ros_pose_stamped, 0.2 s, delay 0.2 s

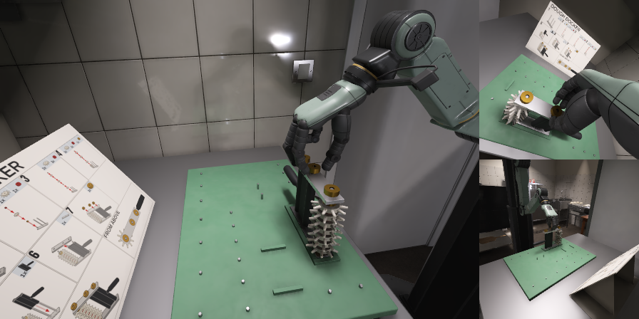R 482 69 193, 0 -1 -100, 100 1 0, 29, tips 19 32 149, 31 79 150, 8 80 150, -14 48 78. Base. Camera 631 481 422, 2 -89 -46, -100 0 -4
pose: {position: {x: 0.4817, y: 0.0693, z: 0.1932}, orientation: {x: 0.704, y: 0.710, z: -0.003, w: 0.001}}
gripper: {position: 0.0285}
thumb: {thumb_x: 0.0193, thumb_y: 0.0322, thumb_z: 0.1486}
index: {index_x: 0.0306, index_y: 0.0793, index_z: 0.1500}
middle: {middle_x: 0.0082, middle_y: 0.0803, middle_z: 0.1503}
ring: {ring_x: -0.0136, ring_y: 0.0484, ring_z: 0.0778}
base: {forward: 0.0000, left: 0.0000, turn_left: 0.000}

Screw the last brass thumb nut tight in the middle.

pose: {position: {x: 0.4824, y: 0.0690, z: 0.1931}, orientation: {x: 0.474, y: 0.881, z: -0.002, w: 0.001}}
gripper: {position: 0.0279}
thumb: {thumb_x: 0.0193, thumb_y: 0.0319, thumb_z: 0.1486}
index: {index_x: 0.0300, index_y: 0.0789, index_z: 0.1500}
middle: {middle_x: 0.0082, middle_y: 0.0793, middle_z: 0.1493}
ring: {ring_x: -0.0134, ring_y: 0.0486, ring_z: 0.0790}
base: {forward: 0.0001, left: 0.0000, turn_left: 0.000}
